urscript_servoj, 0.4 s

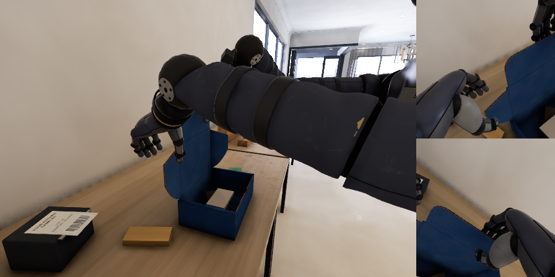R joints 88 -1 -68 72 35 -96 67, 651 65 1128, 17 -3 -99, 98 -12 17, 29, tips 15 25 124, 21 69 125, 4 69 126, -12 70 122, -28 72 109. L joints 78 52 -66 80 96 -53 9, 668 237 1074, 4 -42 -91, -93 31 -18, 53, tips 15 -13 124, 21 -81 125, 4 -81 125, -13 -82 121, -27 -84 109. Torso joints 702. Base. Camera 456 640 1228, 27 -93 -26, -96 -28 0
servoj([1.5370, -0.0148, -1.1871, 1.2551, 0.6135, -1.6686, 1.1652]) # right
rq_move(178) # right
set_thumb([0.015, 0.025, 0.124]) # right
set_index([0.021, 0.069, 0.125]) # right
set_middle([0.004, 0.069, 0.126]) # right
set_ring([-0.012, 0.070, 0.122]) # right
set_little([-0.028, 0.072, 0.109]) # right
servoj([1.3535, 0.9062, -1.1498, 1.3914, 1.6675, -0.9220, 0.1557]) # left
rq_move(113) # left
set_thumb([0.015, -0.013, 0.124]) # left
set_index([0.021, -0.081, 0.125]) # left
set_middle([0.004, -0.081, 0.125]) # left
set_ring([-0.013, -0.082, 0.121]) # left
set_little([-0.027, -0.084, 0.109]) # left
set_torso([0.702])
set_base([0.000, 0.000, 0.0000])

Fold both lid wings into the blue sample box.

servoj([1.6799, -0.1963, -1.3772, 0.9714, 0.7776, -1.5167, 1.2360]) # right
rq_move(177) # right
servoj([1.2542, 0.8575, -1.0605, 1.1866, 1.9139, -1.0309, -0.2802]) # left
set_middle([0.004, -0.082, 0.125]) # left
set_base([0.000, 0.000, 0.0006])
